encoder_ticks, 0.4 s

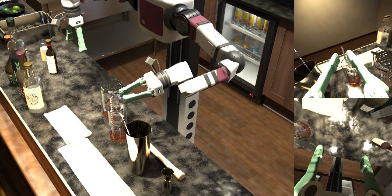R joints 108 0 14 -156 115 -152, 516 54 239, 0 0 -100, 0 -100 0, 100. L joints -3 80 95 -57 12 -43, 525 421 204, 96 -21 -18, -21 -98 1, 21. Torso joints 878. Camera 1030 1240 904, -47 -65 -59, -81 59 0
3282,2051,2206,274,3351,315,100,2018,2957,3128,1397,2184,1557,21,878

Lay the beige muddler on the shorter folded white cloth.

3277,2051,2216,273,3356,318,100,2019,2955,3128,1397,2183,1556,21,878
